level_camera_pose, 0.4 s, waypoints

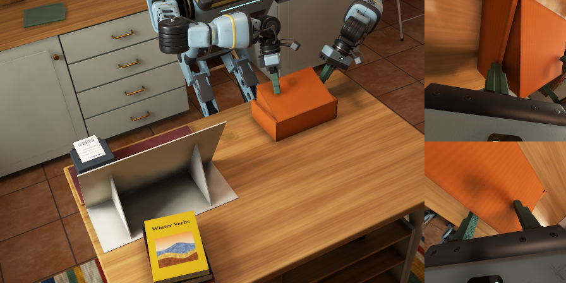R 132 1040 1516, 12 95 -28, -8 -27 -96, 69. L 291 1077 1581, -54 81 -26, -74 -59 -32, 0. Base. Camera 1163, -5 64 77, 100 9 0
R533760629512595472492473404069 L573769645446581474426441468000 B500500500

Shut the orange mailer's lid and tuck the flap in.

R531766630501600496494496400092 L573773645448582477425443467000
